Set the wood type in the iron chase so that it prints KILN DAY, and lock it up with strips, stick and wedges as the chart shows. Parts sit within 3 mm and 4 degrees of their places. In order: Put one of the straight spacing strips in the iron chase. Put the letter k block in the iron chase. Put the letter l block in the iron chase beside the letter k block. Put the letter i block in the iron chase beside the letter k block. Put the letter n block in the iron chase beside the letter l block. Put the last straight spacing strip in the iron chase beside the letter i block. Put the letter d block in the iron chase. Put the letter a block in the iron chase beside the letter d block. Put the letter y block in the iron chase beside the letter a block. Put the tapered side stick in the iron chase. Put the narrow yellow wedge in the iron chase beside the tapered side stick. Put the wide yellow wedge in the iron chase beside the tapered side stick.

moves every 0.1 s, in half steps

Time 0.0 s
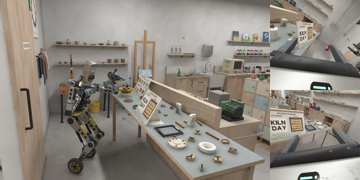C513 R407598682595507470476458412110e342665690 L452600825559507420425470441110e434660899

hold
R500496500 L500496500
R500488500e500488500 L500488500e500488500
R500476500e502476501 L500476500e500476500
R500464500e500464500 L500464500e500464500
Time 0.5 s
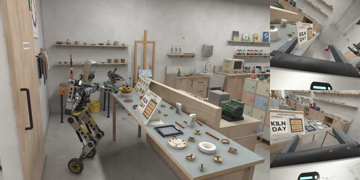C513 R407595682595507470476458412110e342662689 L452596825559507420425470441110e434657899

R500454500e496452498 L500454500e503454499
R500450500e494448498 L500450500e503450499
R500450500e498450499 L498452499e503452499
R500456500e502456501 L500456500e500456500
R500454500e500456500 L500454500e500454500
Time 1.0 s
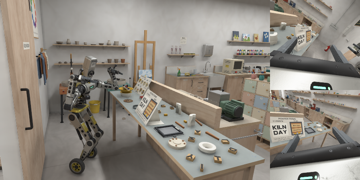C513 R407582682595507470476458412110e341649689 L452583825559507420425470441110e435645899

R500456500e500456500 L500456500e500456500
R500456500e500458500 L500456500e500458500
R500458500e502460501 L500458500e500458500
R500458500e502460501 L500458500e500458500
R500458500e500458500 L500458500e500458500
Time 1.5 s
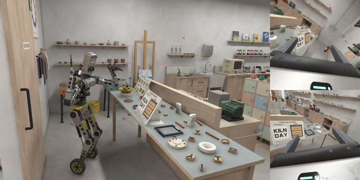C513 R407570682595507470476458412110e341638689 L452571825559507420425470441110e435633899

R500456500e498456499 L500458500e500458500
R500458500e500458500 L500458500e500458500
R500460500e502462501 L500460500e499460502
R500462500e502464501 L500462500e499462502
R500466500e503468503 L500468500e497468501
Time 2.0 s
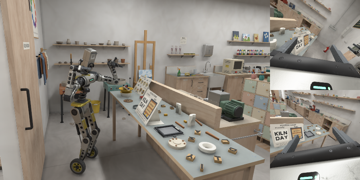C513 R407559682595507470476458412110e341627689 L452561825559507420425470441110e434622899

R500476500e505478504 L500476500e495476502
L500488500
hold
hold
hold
hold
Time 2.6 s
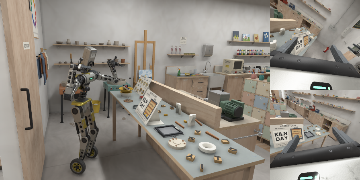C513 R407557682595507470476458412110e342624690 L452559825559507420425470441110e434619899

R521514483498496510500 L502516520509496504500
R542532464496492520500 L503534543519492511500
R558550453492488527500 L502546560526490516500
R564562449491488531500 L500552565530488517500
R566570448490488533500 L495556566532488516500
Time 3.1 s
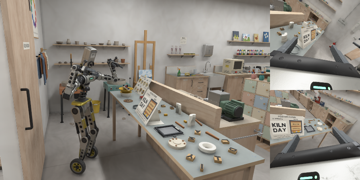C513 R418567673594523477491451413110e340621689 L452568837563526427432474432110e429617909

R563574451487488534500 L490556563532488516500e462482558
R555578454486488533500 L485558559531488518500e452474564
R549578458485488530500 L482558556531488520500e444468567
R542578464483490530500 L481558553531488520500e439464565
R537576466480492531500e498460495 L481556553531488518500e435458559
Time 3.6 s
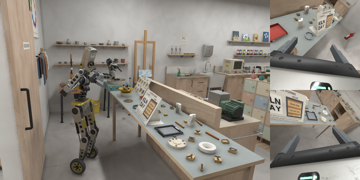C513 R433588662586548482516441421110e336611687 L449583852563555446443485419110e416610925

R528570466480494531500e513474495 L481556553531488518500e441462544
R520564463478498530500e534498497 L480554550531488518500e449466537
R521562448480500531500 L481554548531488518500e463474525
R525558432481502533500 L483552549531488518500e470476518
R528550430485500535500 L484550547531488520500e479480513
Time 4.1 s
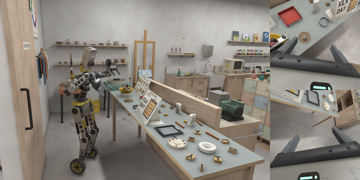C513 R439605649570567474536435433110e348611687 L443598865557577472454502411110e403602934

R529540434487498534500 L486550548531488520500e488486508
R521526448489496530500 L486548548531488518500
R513516466491496525500 L486546548531490518500
R505506483495498515500e525488509 L486538542528490516500e497496501
Re515496505 L489530535523490512500e492490503
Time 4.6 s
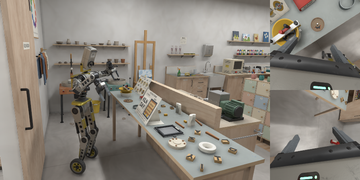C513 R445612637553579470554441440110e365606690 L440610878544590501462519410110e400600936

L493516521512494507500
hold
L499502502502500501500
hold
hold
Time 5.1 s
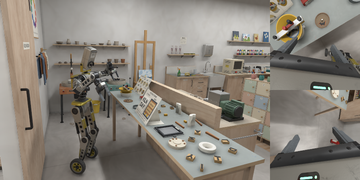C513 R444612637552580469554441439110e366606690 L439612880541591507463524410110e400599936

hold
B504500494
B510500483
B518500470
R502502496 L503500497 B526499458
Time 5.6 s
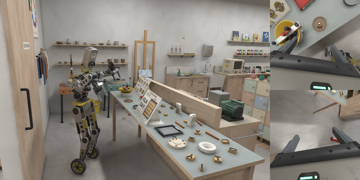C513 R438612630550579466550441436110e364606688 L447612873542591504458524413110e409599932

R499502497 L503500497 B532498447
R499502497 B537498439
B542498432
L501500498 B545497426
B547496423
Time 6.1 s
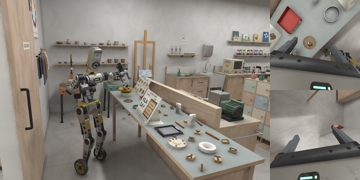C513 R409612605541579455533441426110e352606680 L478612838541591494438524425110e453600907

R497502497 B547496422
R496500498500502500500 B547497423
B545497426
B542497431
B537497438
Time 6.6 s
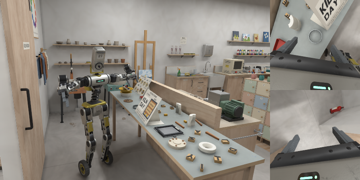C513 R372612586526579445511441420110e336606673 L501612792538591483420524445110e496600864

B532498446
R501500503 B526499456
L498500504 B519500468
R502498501 B511500481
R502498501 B505500492
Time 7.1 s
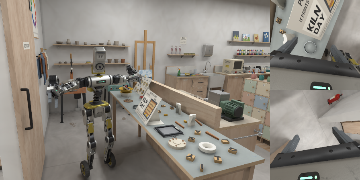C513 R353612581519579443501441419110e328606672 L507612769536591479414524456110e513600837

R504498502500498500500 L500498504 B506500498
L501500503 B513500498
B523500496
B532500494
B541500492
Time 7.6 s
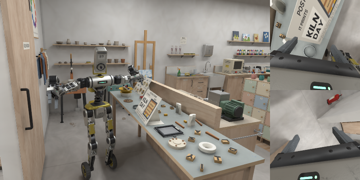C513 R357612573519579442500441419110e332606666 L513612759536591478413524457110e519599829

B548500490
B554499489
B560499489
B565499488
B568500487
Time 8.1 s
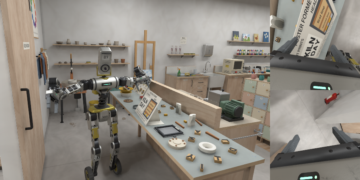C513 R366612549517579442497441419110e344606644 L529612729535591477411524460110e538599799

B570499486
B571499486
R498500499 B571499486
B569499486
B566499487
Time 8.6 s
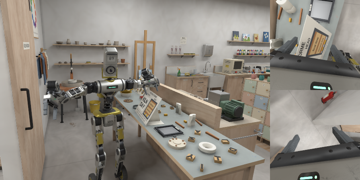C513 R375612520514580441493441419110e358606616 L548612691533591475409524465110e560599761

B563499488
B558500489
B552500490
B545500491
B538499492
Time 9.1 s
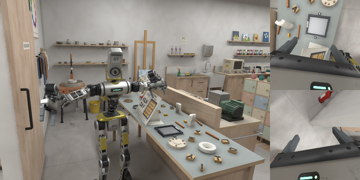C513 R381612497511580441490441420110e368606593 L560612661532591474408524469110e576599730

B530499494
B521500496
B511500498
hold
hold
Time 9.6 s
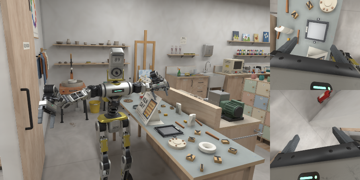C513 R382612491511580440489441420110e371606585 L563612654532591473408524470110e580600719

hold
hold
hold
hold
hold
L524518504499500502500
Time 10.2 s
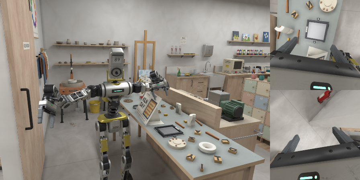C513 R382612491511580440489441420110e371606585 L563612654532591473408524470110e580599719

L551536507500500504460
L573548512500498504460
L584554513499498506460
L588560514499498506463
L584564517499498506500
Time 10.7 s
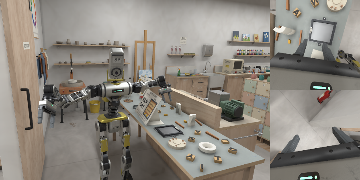C513 R382612491511580440489441420110e371606585 L582625656528592474407519468037e570593740

L579568519499498506500
L574574521499498506500
L568580525499498508500e488498517
L562584529499500508500e492498508
L552588531500500509500e497496503
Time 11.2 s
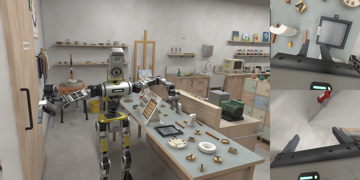C513 R382612491511579440489441420110e371606585 L600645662521594473406512467037e566590745

L543592536502498510500e500498500
L538590538500498509500e504504495
L537590540500498509500
L537582536502498510500
L534572528502498510500
